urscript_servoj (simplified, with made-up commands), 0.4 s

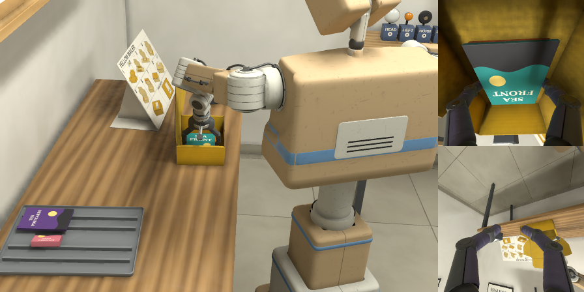R joints 79 64 -84 139 -55 -28 25, 378 -210 205, 50 40 -77, -63 78 0, 36, tips 0 -26 146, 0 26 147. L joints 80 20 -116 54 -39 -1 24, 570 247 25, 36 -11 -93, 28 96 0, 100, tips 0 61 146, 0 -55 147. Torso joints 558. Base. Camera -1209 725 1048, 83 -26 -49, -28 -96 3
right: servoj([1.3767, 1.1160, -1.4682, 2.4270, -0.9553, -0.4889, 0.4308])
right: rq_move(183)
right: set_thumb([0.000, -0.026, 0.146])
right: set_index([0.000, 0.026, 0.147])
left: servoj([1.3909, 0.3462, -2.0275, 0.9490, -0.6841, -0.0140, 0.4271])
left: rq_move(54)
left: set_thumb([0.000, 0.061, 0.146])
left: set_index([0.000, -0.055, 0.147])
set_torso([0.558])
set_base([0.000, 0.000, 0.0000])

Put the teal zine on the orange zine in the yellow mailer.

right: servoj([1.3761, 1.1154, -1.4680, 2.4233, -0.9539, -0.4868, 0.4283])
right: rq_move(182)
left: servoj([1.3695, 0.3326, -2.0284, 0.9133, -0.6654, -0.0039, 0.4153])
left: rq_move(83)
left: set_thumb([0.000, 0.047, 0.147])
left: set_index([0.000, -0.037, 0.147])
set_base([0.000, 0.000, -0.0003])
